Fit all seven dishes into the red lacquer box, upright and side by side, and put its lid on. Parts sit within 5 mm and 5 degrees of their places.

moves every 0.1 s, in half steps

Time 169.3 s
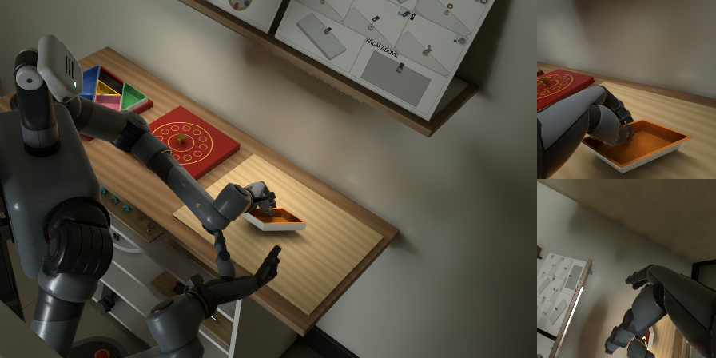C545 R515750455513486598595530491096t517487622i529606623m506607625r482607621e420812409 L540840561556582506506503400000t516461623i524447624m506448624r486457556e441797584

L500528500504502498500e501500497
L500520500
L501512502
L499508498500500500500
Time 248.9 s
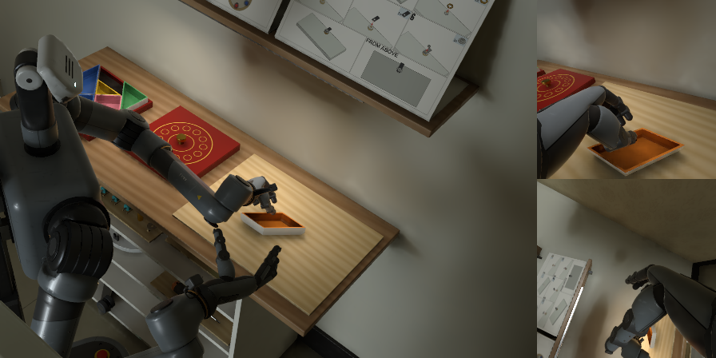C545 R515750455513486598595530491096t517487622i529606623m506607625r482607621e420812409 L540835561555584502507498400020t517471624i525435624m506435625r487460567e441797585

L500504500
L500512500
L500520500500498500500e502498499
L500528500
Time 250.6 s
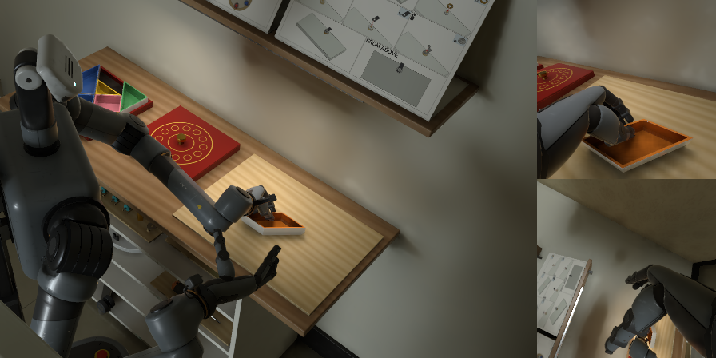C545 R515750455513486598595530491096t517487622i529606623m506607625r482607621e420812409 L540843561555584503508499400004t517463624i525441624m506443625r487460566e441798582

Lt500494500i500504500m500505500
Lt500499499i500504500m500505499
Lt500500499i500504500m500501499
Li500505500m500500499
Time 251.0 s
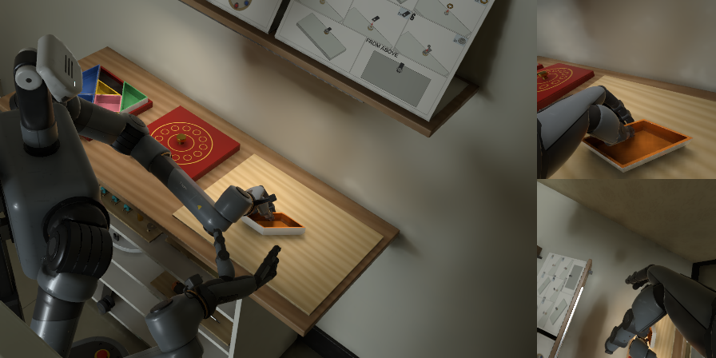C545 R515750455513486598595530491096t517487622i529606623m506607625r482607621e420812409 L540843561555584503508499400001t517463624i524445625m506445625r487460566e441798582

Lt501488497i500503499m500505498
Lt503473489i499509495m500512494r500500498
Lt506461479i499517491m500519489r500500497
Lt507459476i498519490m500520488r500500497
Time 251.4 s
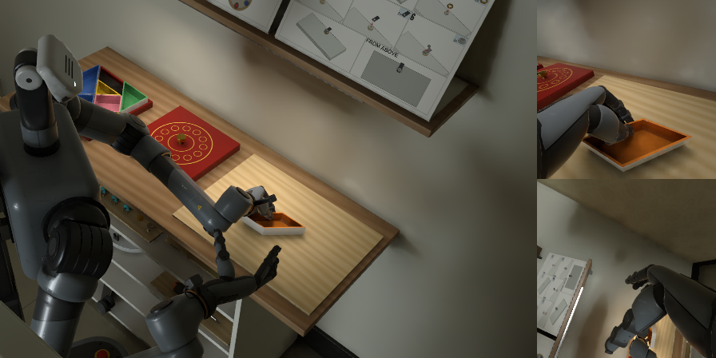C545 R515750455513486598595530491096t517487622i529606623m506607625r482607621e420812409 L540844561555584503508499400000t516459623i524445624m506446624r487459564e441798582

Lt507461477r500500497
L498496501r500500497
L500488500
L501474502t507464480i499518491m500519489r500500497
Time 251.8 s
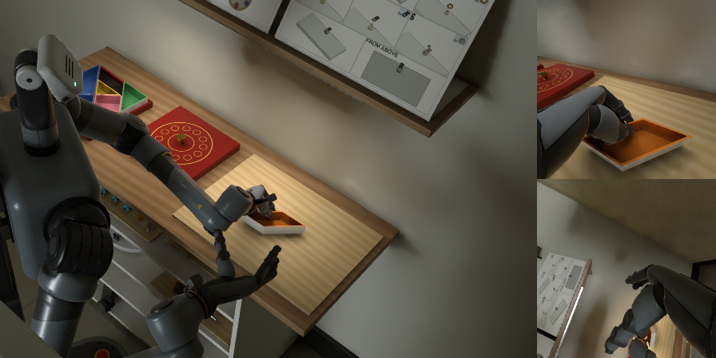C545 R515750455513487598595530491096t517487622i529606623m506607625r482607621e420812409 L540842561555584503508499400000t516459623i524445624m506446625r487459560e441798582

L498462501t505470485i499514493m500516491
L500454500499506498500t505472487i499514494m500515492r500499497
L502452499497512499500t506468484i499516493m500517491e499482525
L504458500500520500500t507464481i499518492m500519490
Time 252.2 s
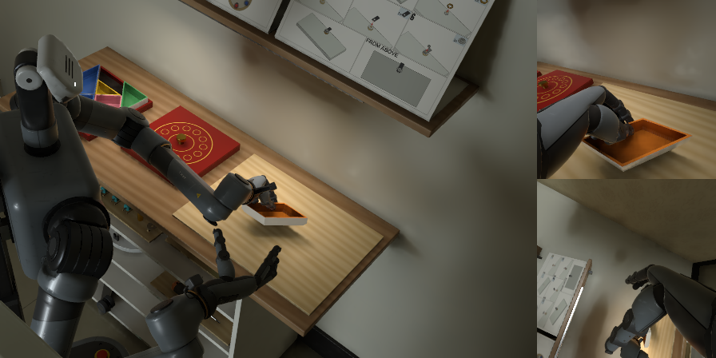C545 R515750455513486598595530491096t517487622i529606623m506607625r482607621e420812409 L540832561555583499502498400000t516459623i524445624m506446625r487459557e441796586

L507468501500530500500t507461477i498520490m500520487r500499499
L510480502500540500500
L512488501500548500500
L511496499498552501500m500520488r500499500e471472550
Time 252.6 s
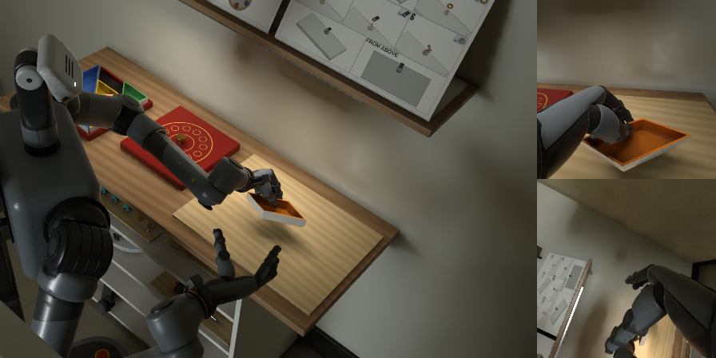C545 R515750455513486598595530491096t517487622i529606623m506607625r482607621e420812409 L543829560552583483471498404000t516459623i524445624m506446624r486458556e436792594

L512500501497552499500
L512502501499550498500
L509506500500542500500
L508510498498532501500
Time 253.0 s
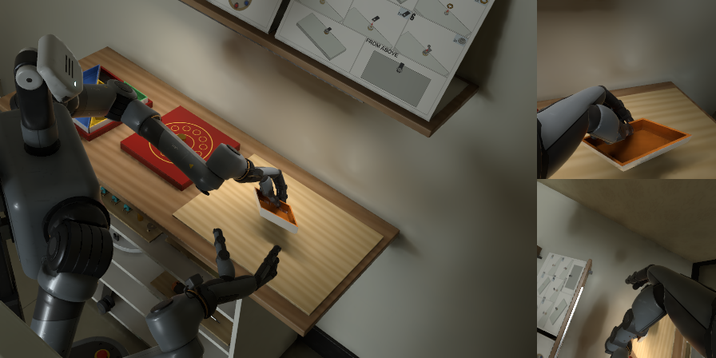C545 R515750455513486598595530491096t517487622i529606623m506607625r482607621e420812409 L545830559544583466441498419000t516459623i524445624m506446625r486457557e431787602

L506510499498524501500
L503510501500514500500
L501508502
hold
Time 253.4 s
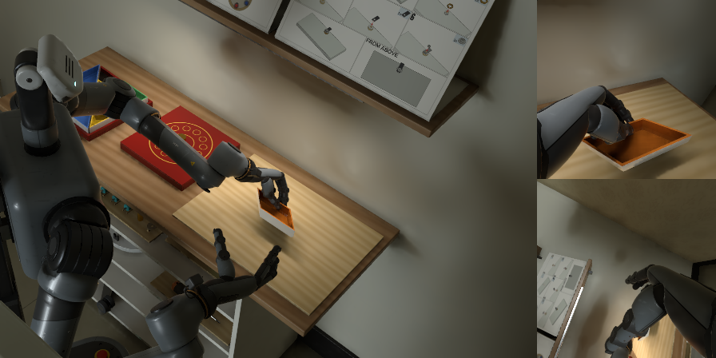C545 R515750455513486598595530491096t517487622i529606623m506607625r482607621e420812409 L545832559540583462434498425000t516459623i524445624m506446625r486457557e430786603

hold
hold
L499504498499500498500
L499512498
L499522498502502495500e496506497
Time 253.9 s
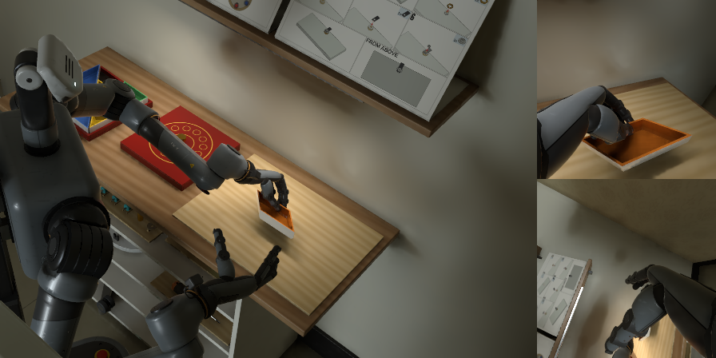C545 R515750455513487598595530491096t517487622i529606623m506607625r482607621e420812409 L545834559541583462434499425000t516459623i524445624m506446625r486457557e430787603

L499528498504504494500
L500534500502502495500
L499534498502502495500
L497530499
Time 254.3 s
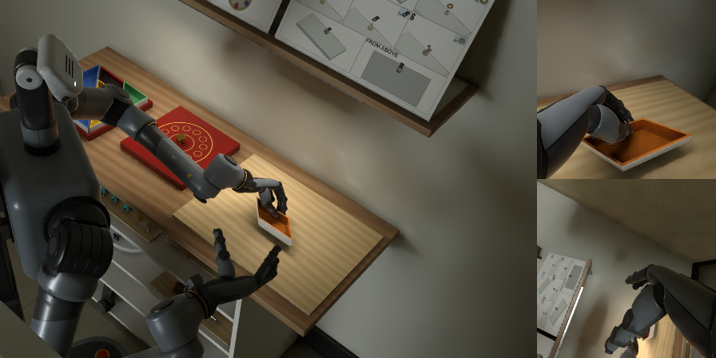C545 R515750455513487598595530491096t517487622i529606623m506607625r482607621e419812409 L545841559544582463433503426000t516459623i524445624m506446625r486457557e429790601

L499522498501500497500t508462478
L500514500
L499508503
hold
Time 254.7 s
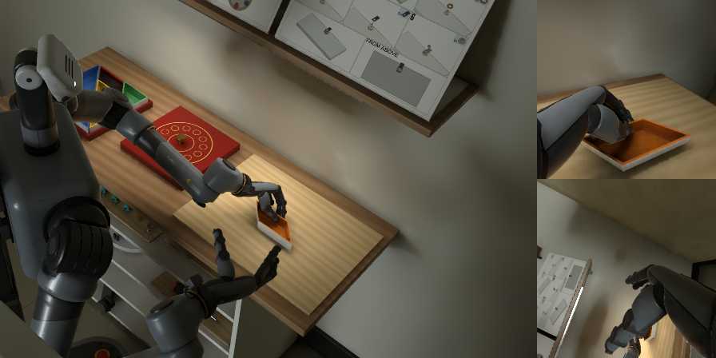C545 R515750455513486598595530491096t517487622i529606623m506607625r482607621e420812409 L545843559545582463433504426000t517459623i524445624m506446624r486457557e428792600

hold
hold
L500498500t503479491i499511495m500511494
L499494503t499500500i500501500m500501500
Lt500501500i500499500m500499500
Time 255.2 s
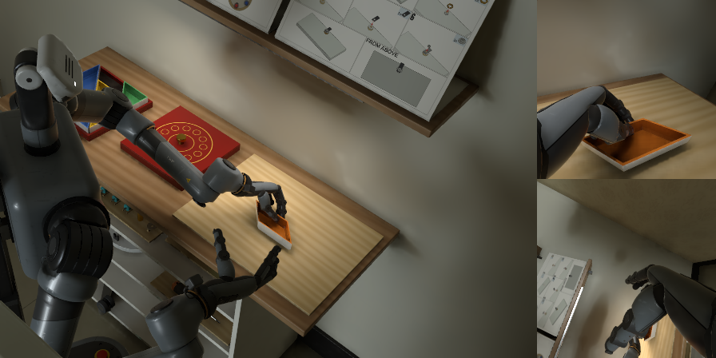C545 R515750455513486598595530491096t517487622i529606623m506607625r482607621e419812409 L545843559545582463433504426000t516460624i524445624m506446625r486457557e428792600

Lt500501500i500498500m500498500
L501498497t500501499i500498499m500498499
Lt500501500i500497500m500497500
L500498500t501509499i501492500m500492500r500502504
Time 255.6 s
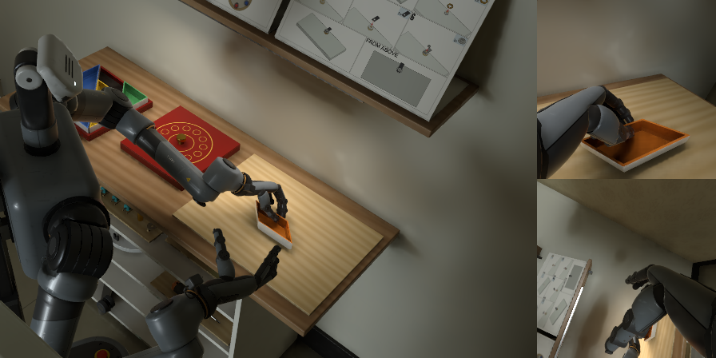C545 R515750455513486598595530491096t517487622i529606623m506607625r482607621e420812409 L545843559545582463433504426004t516462623i525442624m506443624r486457557e428792600

L500496500t501509500i501492500m500492500r500502506
L500484500i500495500r500502507
L500470500498500501500r500501505
L498466501497500504500r500501504e507476514
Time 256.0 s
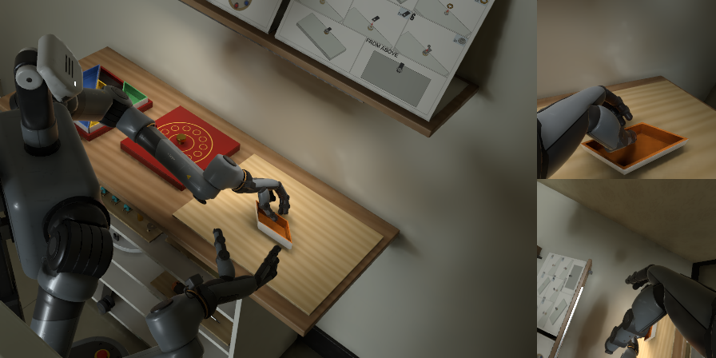C545 R515750455513486598595530491096t517487622i529606623m506607625r482607621e420812409 L545839559545581463433503426019t517471623i525435624m506435624r487459564e428791601

L498468501498498505500
L501474502499498507500
L501484502496498506500
L500494500497498504500
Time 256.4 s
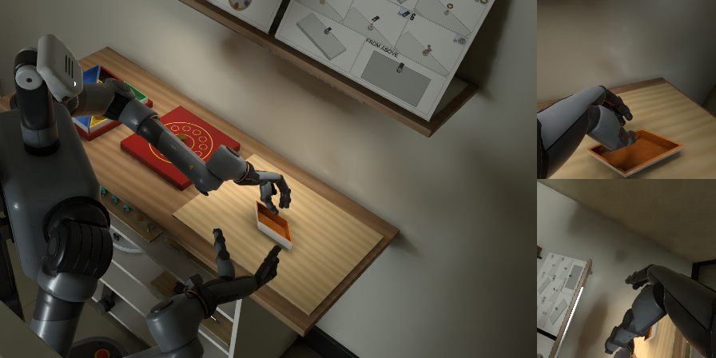C545 R515750455513486598595530491096t517487622i529606623m506607625r482607621e420812409 L545834559542583462434499425020t517471623i525435624m506435624r487460566e430787603

L500502500499498503500
L500504500
hold
hold
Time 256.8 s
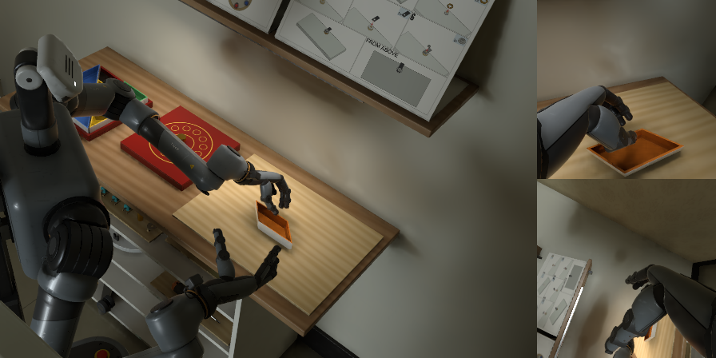C545 R515750455513486598595530491096t517487622i529606623m506607625r482607621e420812409 L545834559541583462434498425020t517471623i525435624m506435624r487460566e430787603

hold
L500504500
L500510500
L500520500
L500528500501498502500
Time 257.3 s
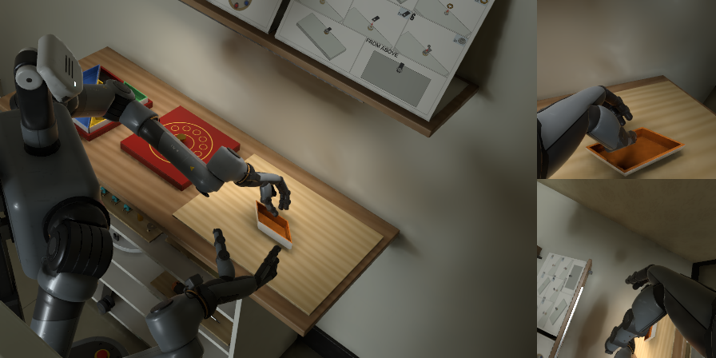C545 R515750455513486598595530491096t517487622i529606623m506607625r482607621e420812409 L545837559541583462434498425020t517471623i525435624m506435624r487460566e430788602

L499532498
L499530498502498499500
L500524500
L500514500
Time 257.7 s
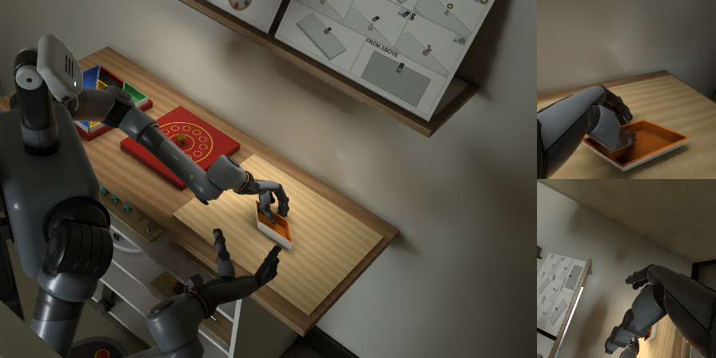C545 R515750455513486598595530491096t517487622i529606623m506607625r482607621e420812409 L545843559541583463435498424020t517471623i525435624m506435624r487460566e430791600

L500506500
Lr500500501
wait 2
Lt500496500i500504500m500505500
hold
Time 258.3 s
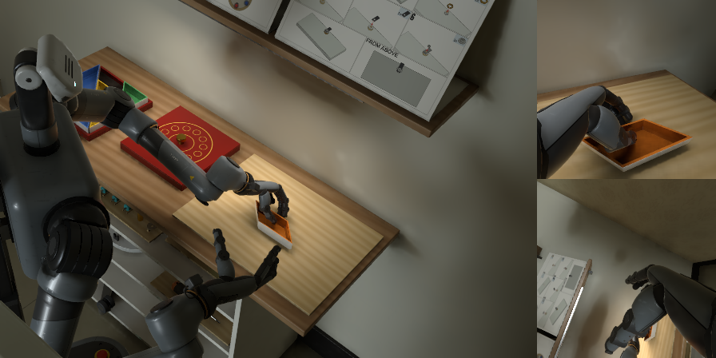C545 R515750455513486598595530491096t517487622i529606623m506607625r482607621e420812409 L545843559541584464435498424018t517471623i525435624m506436625r487460566e430791600

Lt500496500i500504500m500505500
Lt500496500i500504500m500505500
Lt500496500i500504500m500505500
Lt500496500i500504500m500505500
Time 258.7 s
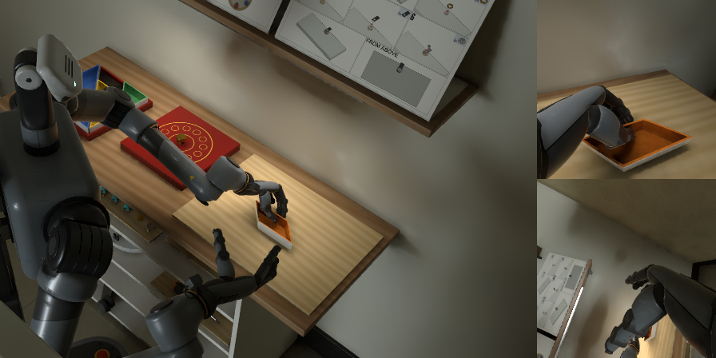C545 R515750455513486598595530491096t517487622i529606623m506607625r482607621e420812409 L545843559541584464435499424007t517465623i525441624m506443625r487460566e430791600

Lt500496500i500504500m500505500
Lt500496500i500504500m500501500
Lt500496500i500505500m500500499
Lt500499500i500502500m500502499
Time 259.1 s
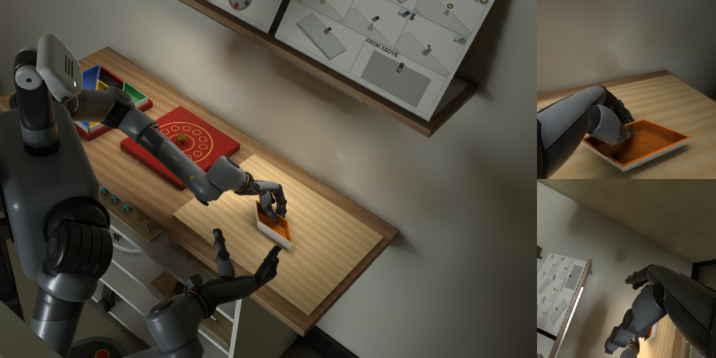C545 R515750455513486598595530491096t517487622i529606623m506607625r482607621e420812409 L545843559541584464435499424001t517462624i524445625m506444625r487460566e430791600

Lt501485494i499507497m500510496r500499499
Lt504471486i499514493m500517492r500500497
Lt506462477i498520489m500521487r500500497
Li498519491m500520488r500500497
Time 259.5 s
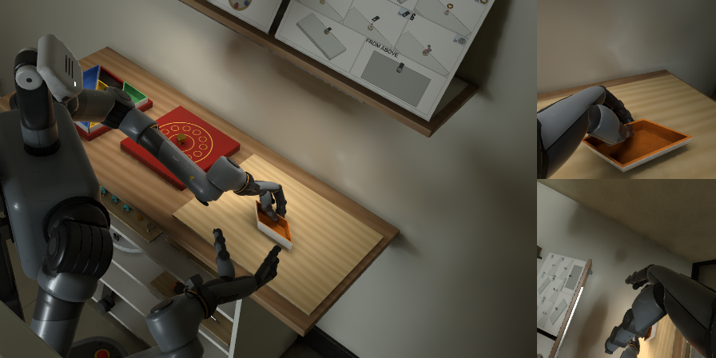C545 R515750455513486598595530491096t517487622i529606623m506607625r482607621e420812409 L545843559541583463435498424000t517460623i524446624m506446625r487460564e430791600

L500498500t506463478i498519490m500520488r500500497
L500492500r500500497
L500482500t506466481i498519491m500519489r500500497e502488508
L500466500t504472486i499515493m500516491r500499497e503482512
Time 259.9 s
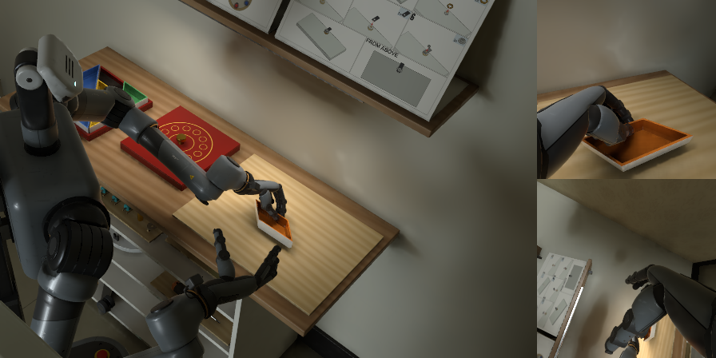C545 R515750455513487598595530491096t517487622i529606623m506607625r482607621e420812409 L545842559541583463436498424000t517459623i524446624m506446625r487460560e430790600

L498456501500496500500t504474487i499514494m500515492e503482512
L498452501500492500500t505472486i499515493m500516491r500499498e504484509
L496454500500486500500t505468483i499517492m500518490r500499499
L493462499500476500500t506465480i498519491m500519489r500499499
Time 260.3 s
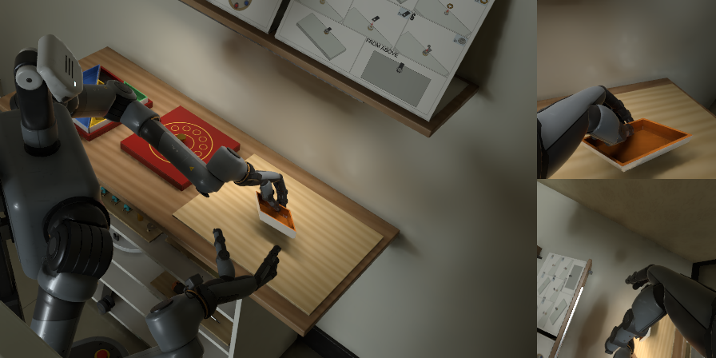C545 R515750455513486598595530491096t517487622i529606623m506607625r482607621e420812409 L545832559544583466440498420000t517460623i524446624m506446625r487458557e431787602

L491474500498466501500t506463479i498520490m500520488r500499499
L488486499498458501500
L486494498500452500500e526518466
L486498498500448500500e531518458
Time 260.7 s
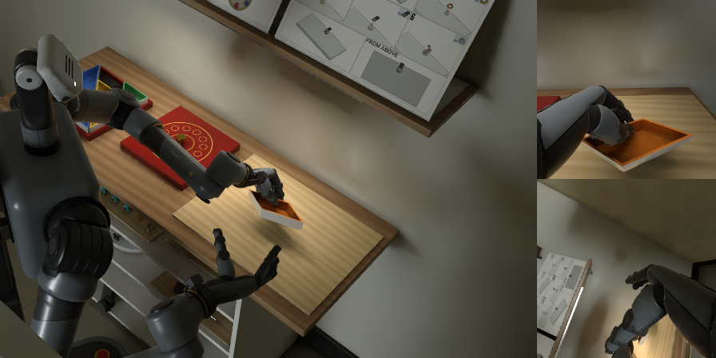C545 R515750455513487598595530491096t517487622i529606623m506607625r482607621e420812409 L543829560551583480467497406000t517459623i524446624m506446625r486457556e434791597

L488502499500452500500e530520457
L488508499500456500500e528520456
L491510500500464500500
L494512501501472502500
